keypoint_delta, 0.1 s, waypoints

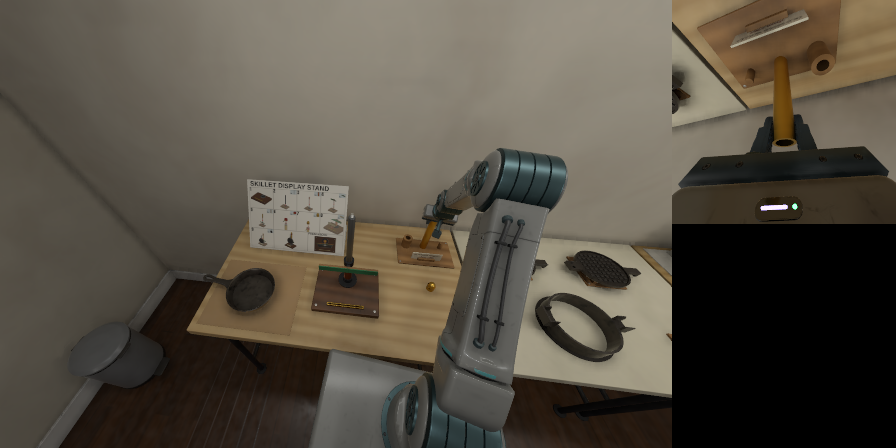R 390 636 634, 17 86 48, -95 0 33, 28. Base. Camera 792, 0 71 70, 100 0 0

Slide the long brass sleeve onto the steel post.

R501470500488500503508500497 B501500500
